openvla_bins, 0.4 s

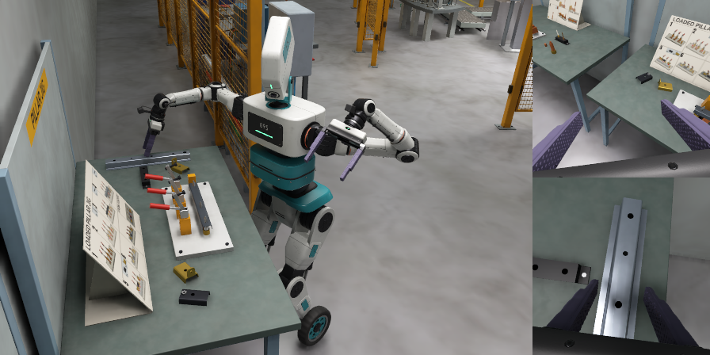R -580 -132 2404, -36 86 36, -28 -47 84, 74. L 196 -33 1659, -55 80 -23, -81 -44 39, 128. Base. Camera 1130, 1 -87 -49

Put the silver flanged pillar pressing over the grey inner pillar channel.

128 136 133 128 128 128 148 128 128 128 128 128 128 255 128 128 128
